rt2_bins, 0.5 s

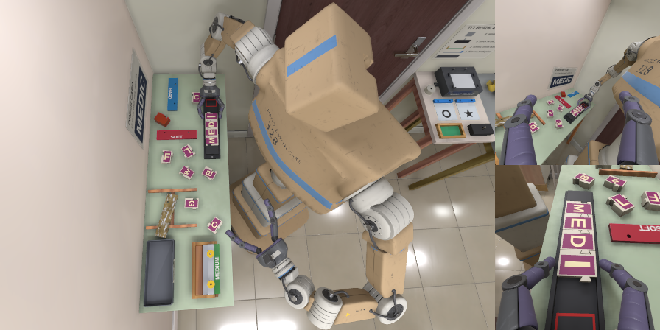R 104 -452 32, 35 61 -71, 87 -50 0, 68, tips 0 -43 146, 0 42 146. L 279 97 437, 3 -100 -7, -91 -6 42, 126, tips 0 75 146, 0 -74 147. Base. Camera 389 160 1258, -23 -23 -95, -83 55 7

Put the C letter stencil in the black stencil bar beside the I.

0 139 122 154 128 129 114 115 128 128 128 128 128 128 128 128 128 128 128 128 0 128 128 128 128 128 128 128 128 128
